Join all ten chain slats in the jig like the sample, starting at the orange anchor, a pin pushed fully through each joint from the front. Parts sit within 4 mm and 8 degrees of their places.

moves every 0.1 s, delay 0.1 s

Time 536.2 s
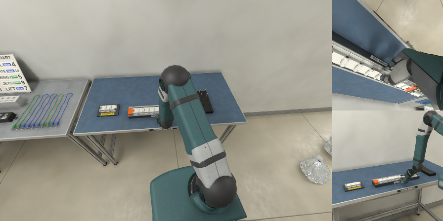C552 R485701396486521597473593476007t515531625i515563626m507543574e503575335

R500500501
hold
hold
R501490494t500492500i499509500
R503480489500501502500i499510499
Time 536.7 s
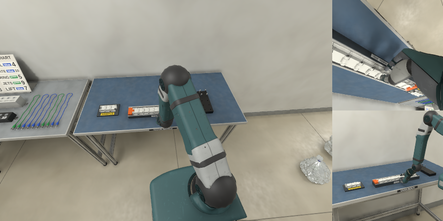C552 R485700396486521597473593476007t515531625i515563626m507543574e504574334

R510472495496513511500i500507500
R519469508492527520500i500502500
R532473521489538527500i500499500
R542480529489543530500
R549485534491545531500
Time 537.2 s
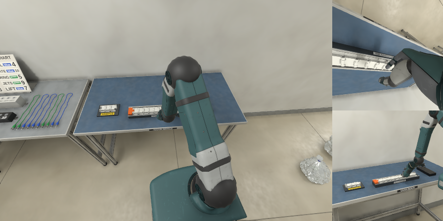C552 R496687399519533593438577485019t515523625i515571625m507543574e513562328

R553489536492546531500
R555492537493546531500
R557494538495547531500
R559496538497546531500
R560498538498546532500
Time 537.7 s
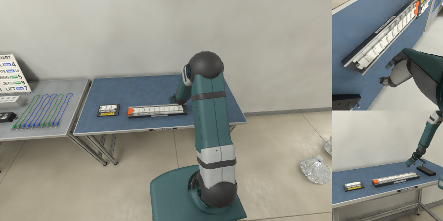C552 R525683417554566552417533545019t515523625i515570625m507543574e528563332

R561501537500546532500
R561504537502546532500
R558507534503545532500
R555510531504543531500
R546514525505537527500
